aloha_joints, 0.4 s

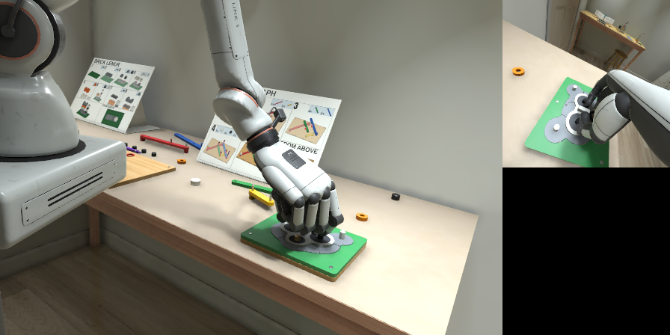R joints 59 28 135 -125 36 165, 241 -464 30, 15 -12 -98, -46 -89 4, 7, tips 24 47 154, 25 87 156, 9 62 103, -14 56 88, -31 56 81. Torso joints 556. Base. Camera -452 -454 369, 94 15 -30, 19 -98 9
[1.025, 0.494, 2.360, -2.184, 0.624, 2.878, 0.05, 0.024, 0.047, 0.154, 0.025, 0.087, 0.156, 0.009, 0.062, 0.103, -0.014, 0.056, 0.088, -0.031, 0.056, 0.081, 0.556, 0.000, 0.000, 0.000]

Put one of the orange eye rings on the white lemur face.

[1.026, 0.489, 2.360, -2.176, 0.621, 2.870, 0.05, 0.025, 0.047, 0.154, 0.025, 0.087, 0.156, 0.009, 0.062, 0.105, -0.014, 0.056, 0.093, -0.030, 0.055, 0.084, 0.556, 0.000, 0.000, 0.000]
